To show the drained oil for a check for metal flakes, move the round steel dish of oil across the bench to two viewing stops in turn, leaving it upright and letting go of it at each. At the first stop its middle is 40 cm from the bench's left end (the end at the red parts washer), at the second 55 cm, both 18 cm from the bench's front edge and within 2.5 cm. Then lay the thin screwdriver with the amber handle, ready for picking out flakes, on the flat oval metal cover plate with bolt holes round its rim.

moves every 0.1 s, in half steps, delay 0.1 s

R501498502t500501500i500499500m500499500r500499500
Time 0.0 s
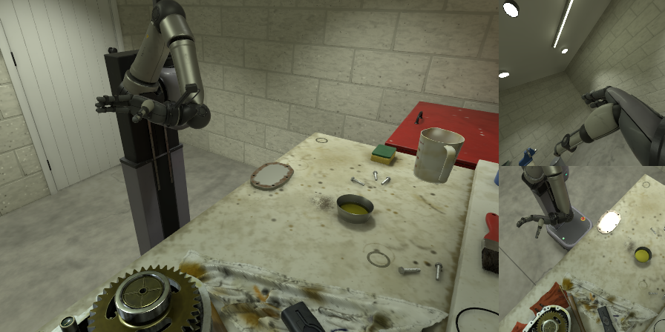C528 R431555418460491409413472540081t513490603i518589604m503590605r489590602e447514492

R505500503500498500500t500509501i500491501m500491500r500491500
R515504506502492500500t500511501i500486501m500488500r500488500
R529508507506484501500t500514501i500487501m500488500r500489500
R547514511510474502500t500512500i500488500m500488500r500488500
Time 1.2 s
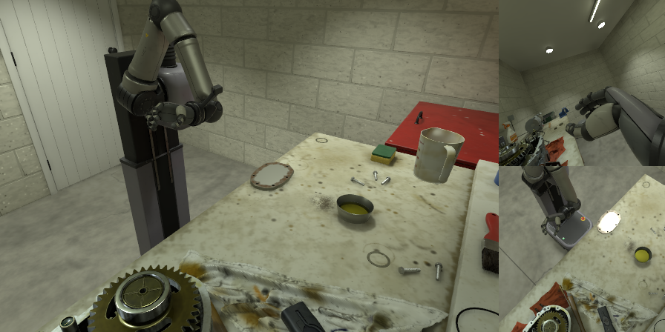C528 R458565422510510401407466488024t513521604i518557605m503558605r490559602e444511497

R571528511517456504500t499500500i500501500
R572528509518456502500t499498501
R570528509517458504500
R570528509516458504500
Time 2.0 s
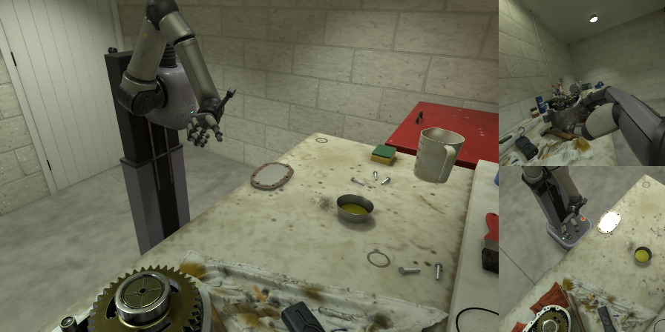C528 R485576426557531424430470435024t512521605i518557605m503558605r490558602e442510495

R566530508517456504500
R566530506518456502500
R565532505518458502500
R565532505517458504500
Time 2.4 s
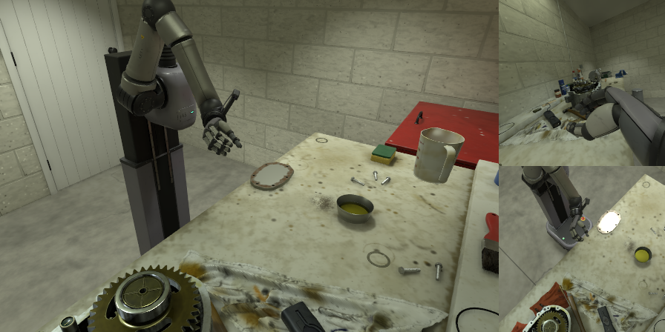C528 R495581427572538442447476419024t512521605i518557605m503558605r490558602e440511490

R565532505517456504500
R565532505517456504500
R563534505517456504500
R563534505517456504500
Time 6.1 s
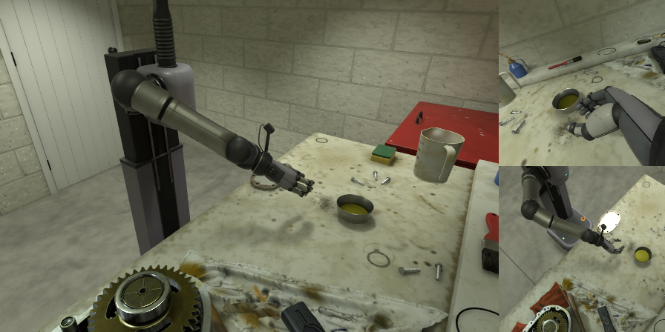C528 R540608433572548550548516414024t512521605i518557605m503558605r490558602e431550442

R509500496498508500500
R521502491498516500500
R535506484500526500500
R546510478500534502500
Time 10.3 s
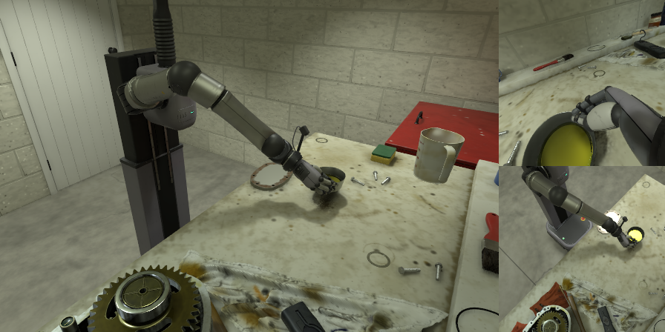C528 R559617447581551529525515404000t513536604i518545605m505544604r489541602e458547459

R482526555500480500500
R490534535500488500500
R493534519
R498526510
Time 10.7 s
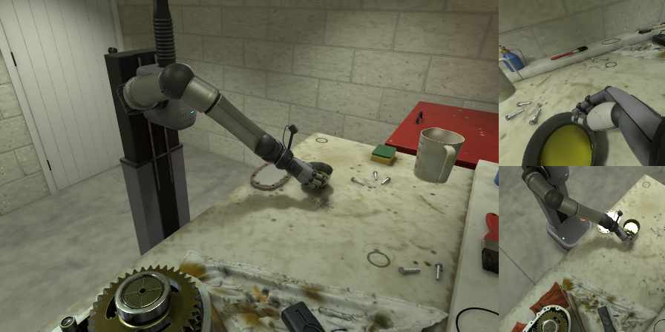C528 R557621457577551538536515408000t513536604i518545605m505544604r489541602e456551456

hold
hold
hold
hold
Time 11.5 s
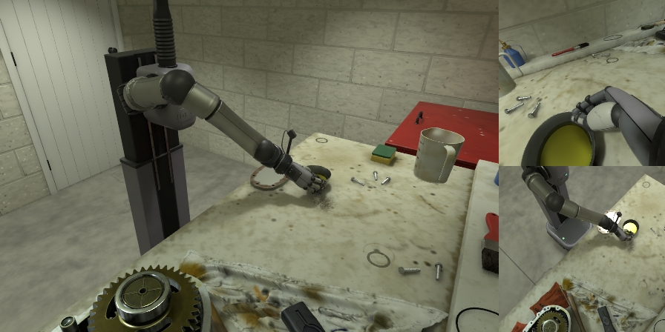C528 R556624457577551539536515408000t514536604i519545605m505544604r489540602e457552456

hold
hold
hold
Ri498480490r502495498
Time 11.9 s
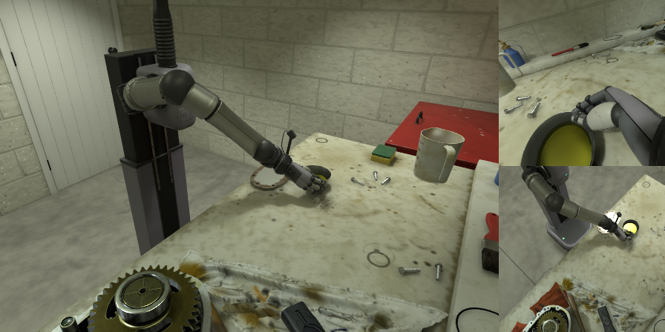C528 R556624457577551539536515408000t514536604i519545605m505544604r489540602e457553456

hold
hold
hold
hold
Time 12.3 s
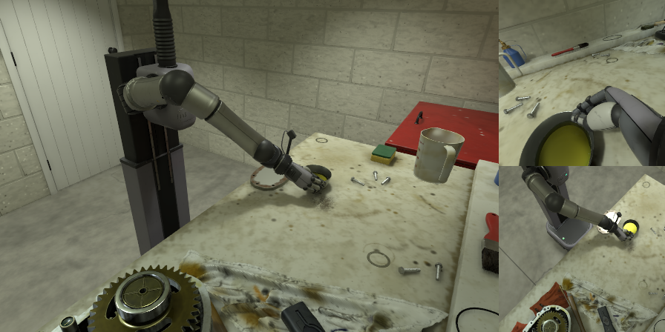C528 R556624457577551539536515408000t514536604i517546605m505544604r491539602e457553456

Rt502531481i499479489r500497498
hold
hold
hold
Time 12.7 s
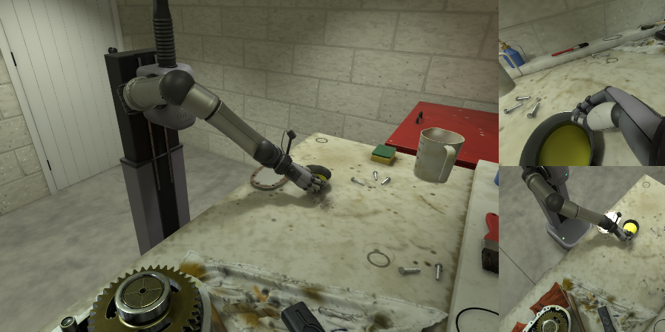C528 R556624457577551539536515408000t514536604i518546605m505544604r490539601e457553456

hold
Ri498480489m499493497
hold
hold
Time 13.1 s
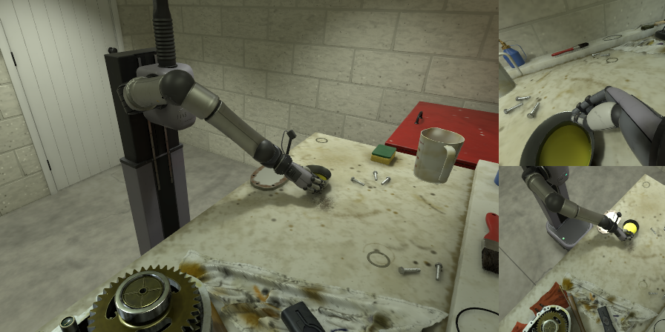C528 R556624457577551539536515408000t514536604i518546605m503544604r490540601e457553456

hold
hold
Rt501520491i499487495m501496499r500498499
Rt500504499i500498499m500499500r500499500
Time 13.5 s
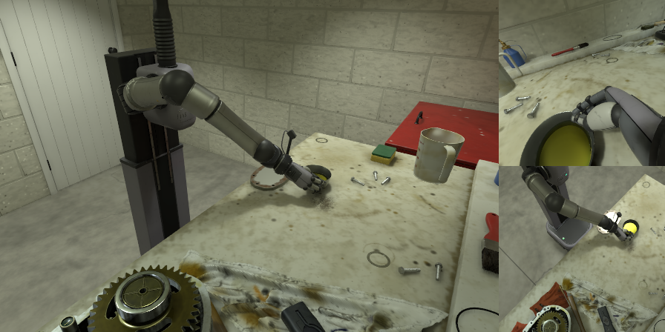C528 R556624457577551539536515408000t513536604i518546605m502544604r490540601e457553456

Rt500499500i500501500m500501500r500501500
Rt500498500i500503500m500503500r500503500
Rt500498499i500504500m500504499r500505500
Rt500494499i500506500m500506500r500509500
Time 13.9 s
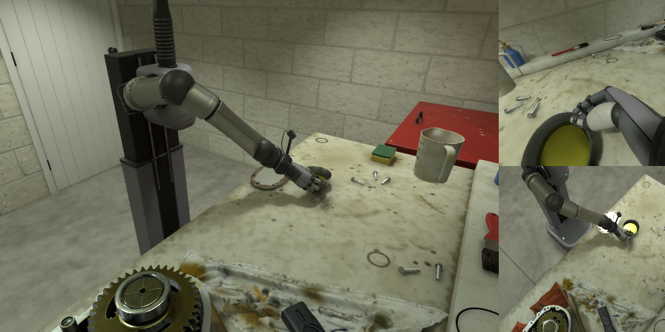C528 R556624457577551539536516408002t514532605i517548605m503546605r490542602e457553456

Rt499489499i500507500m500509500r500512500
Rt499491500r500511500
Rm501505501
Rt500499501
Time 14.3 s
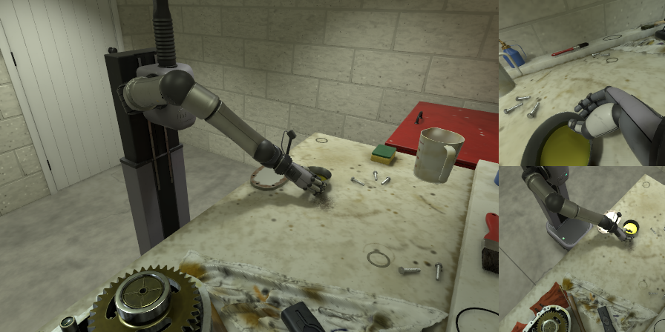C528 R556624457577551539536516408019t513523604i517555605m503554605r490554602e457553455

R500494502
R500480502
R498466501499500504500
R493454502495498511500
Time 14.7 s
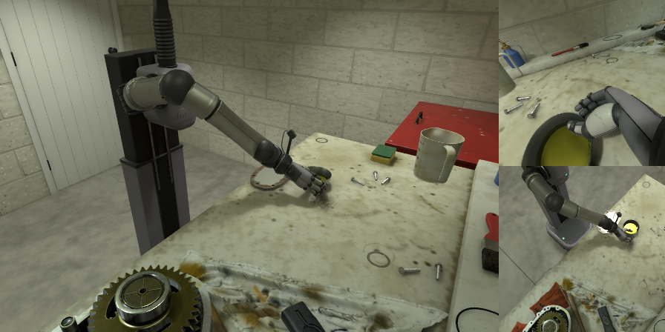C528 R556623457577551539536516408020t513523605i517555605m503556605r490556602e456551456

R489452502493496521500
R488456499489494528500
R488460497489494530500
R490468498490496524500
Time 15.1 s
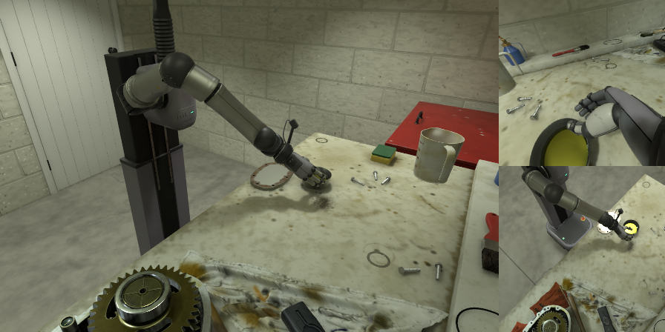C528 R554616457569561538537516408020t513523605i517555605m503556605r490556602e458538467

R494476499492498517500
hold
R498494500
R498498500500500502500
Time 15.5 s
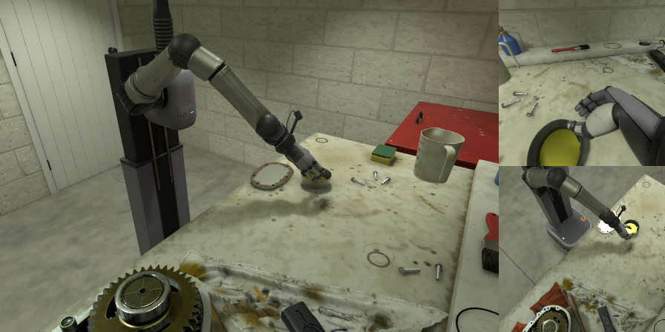C528 R553612456563569536536516408020t513523605i517555605m503556605r490556602e460533475

hold
R500498502
hold
R503504505
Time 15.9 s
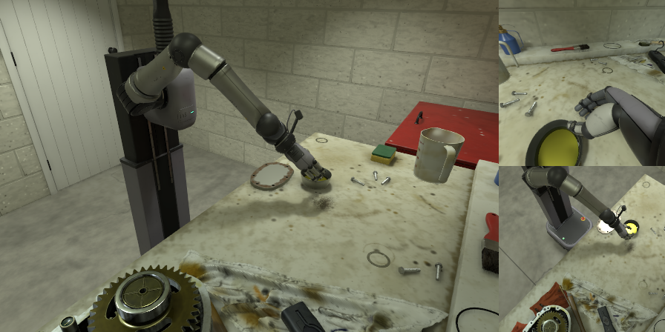C528 R553612456562569536536516408020t513523605i517555605m503556605r490556602e460533475

R511514505
R519530507
R525546508
R525554508
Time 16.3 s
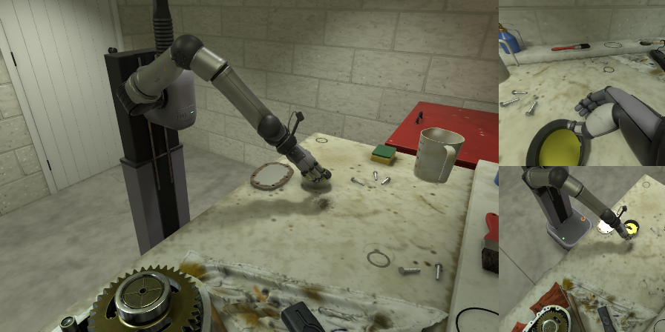C528 R556617456562569536536516408020t513523605i517555605m503556605r490556602e463536475

R519552507
R511540505
R505522505
hold
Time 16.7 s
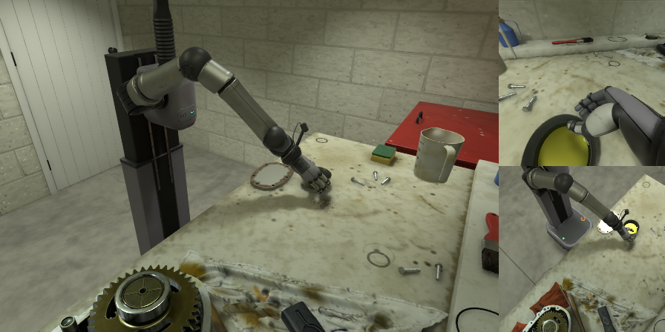C528 R558624457562569537536516408020t513523605i517555605m503556605r490556602e466543474

R500500502
hold
hold
Rt500507500i500495500m500495500r500496500
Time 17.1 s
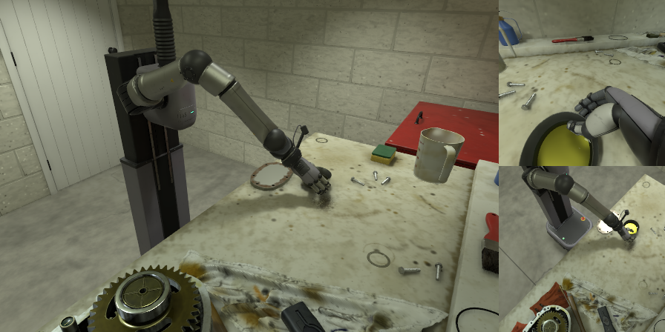C528 R558625457562569536536516408020t513523605i517555605m503556605r490556602e467543474

hold
Rt500506500i500495500m500494500r500496500
Rt500506500i500495500m500494500r500496500
Rt500501500i500495500m500494500r500496500
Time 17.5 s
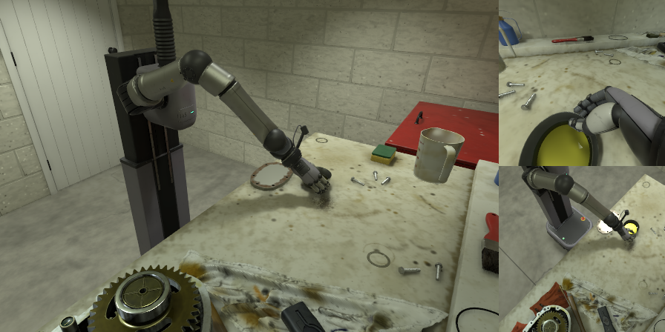C528 R558625457562569536536516408008t513529605i517550605m503550606r490552602e467543474

Ri500494500m500494500r500496500
R498494501i500494500m500495500r500496500
R496480499500504500500t500509497i500496498m500498498r500492500
R491466494500508500500t502522491i499491495m500495496
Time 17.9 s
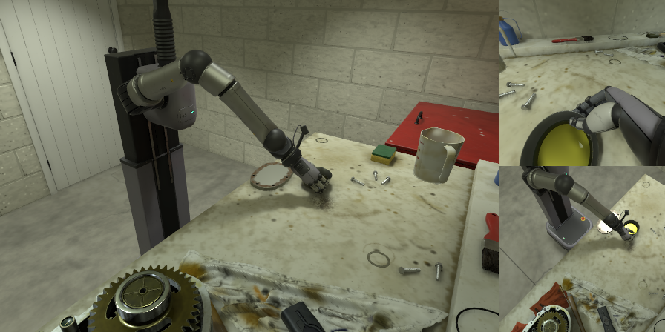C528 R558624457562569536536516408000t513531605i518543606m503544606r490545602e466542474

R478458480500512500500t504533483i499486491m501492494
R462462462500514500500t505532481i499483490m501490494
R443474439500516500500t505531482r501495498
R427486420500518500500
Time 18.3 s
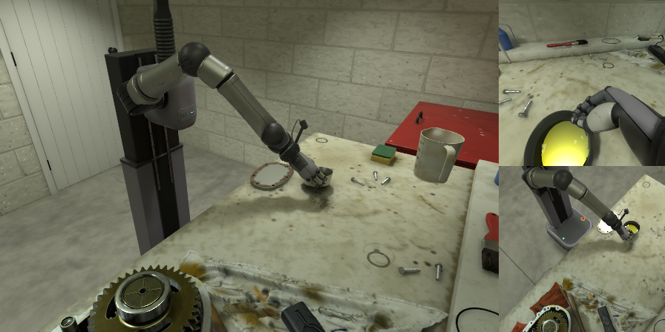C528 R555618453564569532530516406000t513535604i517544604m504545605r490542602e463536474

R417494410500520500500
R414498407500520500500
R416500412500518500500
R426506422500516500500
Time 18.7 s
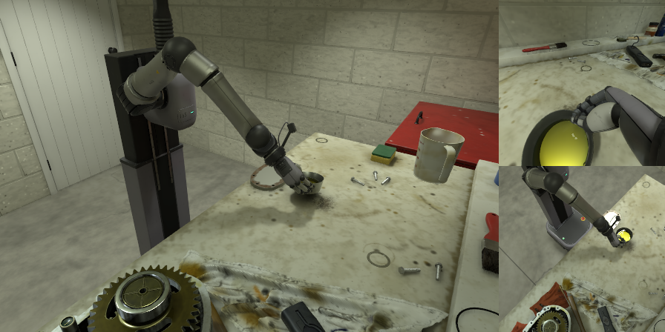C528 R540618435568569524518516403000t513534604i517544604m504544604r490540602e453534465

R444520441500514500500
R460534460
R480538479
R492532492500502500500
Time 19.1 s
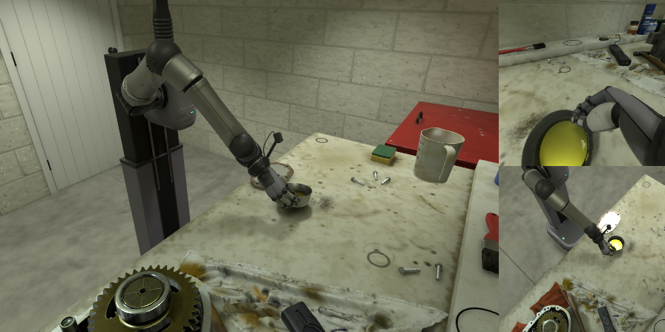C528 R532622426569569520512516402000t513535604i517544604m504544604r490540602e448537457

hold
R499506504
hold
hold
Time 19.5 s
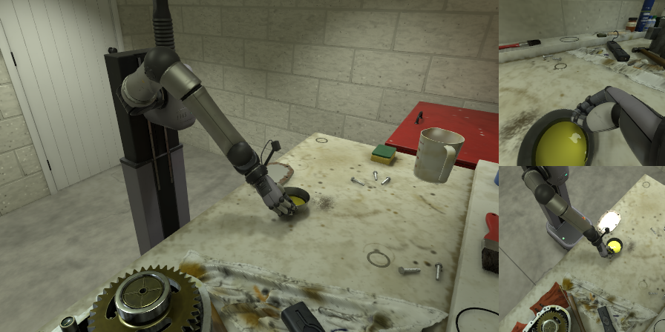C528 R531625426570569519511516402000t514535604i517545605m504544604r490539601e448539456

hold
hold
hold
hold
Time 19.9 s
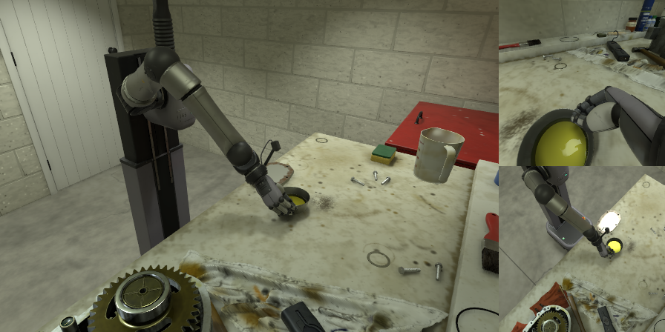C528 R531625426570569519511516402000t514535604i517545605m504544604r490539601e448539456

hold
hold
hold
hold
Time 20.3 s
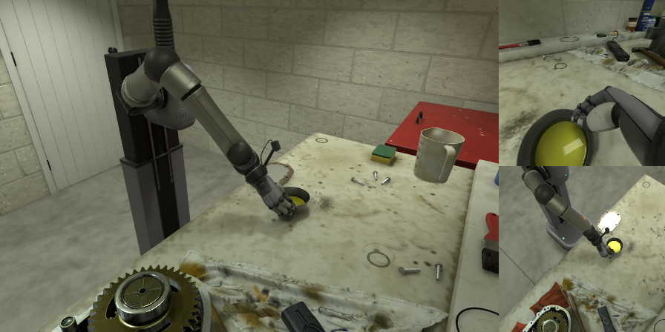C528 R531625426570569519511516402000t514535604i517545605m504544604r490539601e448539456

Rt503527485i499483492m500492496r500497498
Rt501513495i500492497m500496499r500499499
Rt500499500i499500500m500501500r500501500
R501500502t500498500i499502500m500502500r500502501
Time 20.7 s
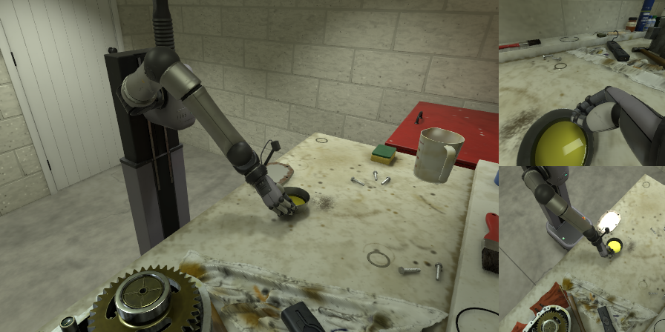C528 R531625426570569519511516402000t514534604i518545605m505545605r490538601e448539456

Rt500498500i500503500m500503500r500504501
R501500502t500497500i500504500m500504500r500505500
Rt499491500i500508500m500508500r500513501
Rm499507500r500510500
